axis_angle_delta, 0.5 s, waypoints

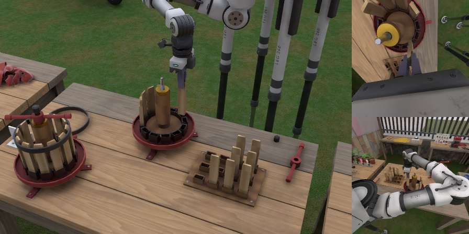R 603 105 250, 0 0 -100, -87 -49 0, 8. Base. Camera 1329 1016 1016, -48 -62 -62, -79 61 -1

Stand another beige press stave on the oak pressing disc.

position: -0.9 -7.3 -1.5; rotation: -0.68 0.73 0.02 0.3; gripper: 0.0
base: 0.0 0.0 0.0
